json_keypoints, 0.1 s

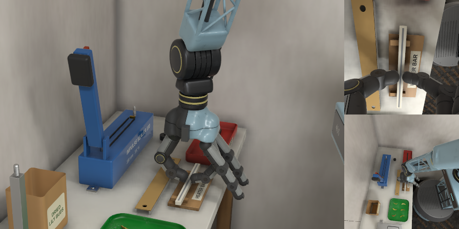R 475 -47 848, -1 0 -100, -98 18 1, 4, tips 0 -16 159, 30 113 167, 0 11 161, -30 112 167. Base. Camera 430 1016 1428, 8 -92 -37, -99 -10 3
{"arm": {"points": [475.6, -46.0, 967.5, 486.9, -48.8, 847.5, 462.9, -44.5, 847.6], "thumb": [0.0, -16.3, 158.5], "index": [30.3, 112.7, 166.6], "middle": [0.0, 11.3, 160.5], "ring": [-30.3, 112.1, 167.2]}, "base": [0.0, 0.0, 0.000]}

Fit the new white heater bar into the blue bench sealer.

{"arm": {"points": [475.6, -45.8, 971.4, 484.8, -48.3, 851.4, 465.1, -44.8, 851.5], "thumb": [0.0, -11.1, 155.6], "index": [30.3, 104.7, 171.6], "middle": [0.0, 2.4, 155.6], "ring": [-30.3, 104.1, 172.2]}, "base": [-0.2, 0.0, 0.000]}
